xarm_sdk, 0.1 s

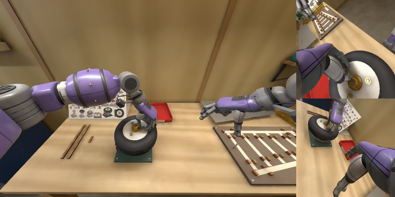R 416 -266 1070, 0 0 -100, 70 71 0, 96, tips 15 -12 123, 23 106 124, 6 106 125, -10 40 66. L 467 21 996, 3 25 -97, 11 96 26, 20, tips 15 -30 124, 24 -63 125, 7 -67 125, -10 -40 66. Base. Head 0 34. Camera 163 0 1360, 83 0 -56, 0 -100 0
right.set_servo_cartesian([415.8, -265.8, 1069.8, 179.9, 0.2, 135.2])
right.set_gripper_position(850)
right.move_thumb(15.3, -12.2, 122.9)
right.move_index(23.5, 106.0, 124.1)
right.move_middle(6.2, 106.4, 125.5)
right.move_ring(-9.7, 40.5, 66.0)
left.set_servo_cartesian([467.0, 20.9, 995.8, 165.2, 0.3, 173.4])
left.set_gripper_position(179)
left.move_thumb(15.3, -29.8, 124.0)
left.move_index(23.5, -63.0, 125.2)
left.move_middle(6.7, -66.9, 125.0)
left.move_ring(-9.8, -40.1, 65.7)
base.move(0.0, 0.0, 0.0)
head.move(0.1, 34.4)

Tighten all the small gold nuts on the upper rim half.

right.set_servo_cartesian([416.1, -265.6, 1069.7, 179.9, 0.2, 135.2])
right.move_thumb(15.0, -12.0, 122.8)
right.move_index(23.4, 106.3, 124.5)
right.move_middle(6.7, 106.8, 125.3)
right.move_ring(-9.7, 40.5, 65.9)
left.set_servo_cartesian([468.5, 22.4, 994.8, 164.7, 0.2, 179.4])
left.set_gripper_position(211)
left.move_thumb(15.0, -27.1, 124.5)
left.move_index(24.0, -66.0, 125.8)
left.move_middle(6.7, -67.3, 125.3)
left.move_ring(-9.8, -40.2, 65.5)
